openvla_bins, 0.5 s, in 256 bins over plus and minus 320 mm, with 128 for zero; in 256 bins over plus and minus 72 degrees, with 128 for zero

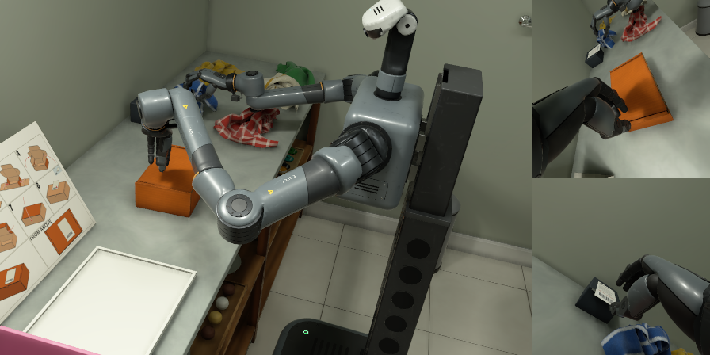R -254 -289 1989, -72 49 49, -64 -74 -21, 34, tips 17 22 124, 26 72 125, 6 72 125, -15 72 121. L -271 -37 1518, -10 89 44, 9 45 -89, 16, tips 17 -30 124, 25 -63 125, 6 -63 124, -14 -63 121. Base. Camera 1723, 11 -86 -51

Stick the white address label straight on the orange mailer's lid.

112 135 139 128 127 127 89 128 128 128 128 128 128 128 128 128 128 128 128 128 128 128 128 128 128 42 128 128 128 128 128 128 128 128 128 128 128 128 128 128 128
